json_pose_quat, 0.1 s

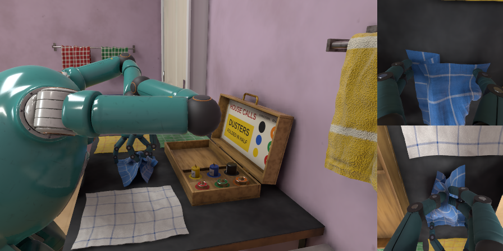R 323 -90 84, 0 0 -100, -98 20 0, 0, tips 0 4 144, 12 23 146, -12 19 145. L 324 78 16, -4 1 -100, 98 -17 -4, 118, tips 0 73 143, 12 -62 147, -12 -62 147. Base. Camera 80 -899 413, 44 86 -25, 89 -45 2
{"right": {"position": [0.323, -0.090, 0.084], "rotation": [0.001, 0.631, -0.776, 0.000], "gripper": 0.000, "thumb": [0.000, 0.004, 0.144], "index": [0.012, 0.023, 0.146], "middle": [-0.012, 0.019, 0.145]}, "left": {"position": [0.324, 0.078, 0.016], "rotation": [0.016, -0.766, -0.642, 0.014], "gripper": 0.118, "thumb": [0.000, 0.073, 0.143], "index": [0.012, -0.062, 0.147], "middle": [-0.012, -0.062, 0.147]}, "base": [0.000, 0.000, 0.000]}

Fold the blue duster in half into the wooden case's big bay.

{"right": {"thumb": [0.000, 0.005, 0.143], "middle": [-0.012, 0.018, 0.145]}, "left": {"position": [0.328, 0.078, 0.017], "rotation": [0.017, -0.767, -0.642, 0.015], "gripper": 0.117, "thumb": [0.000, 0.071, 0.144]}, "base": [0.000, 0.000, 0.001]}
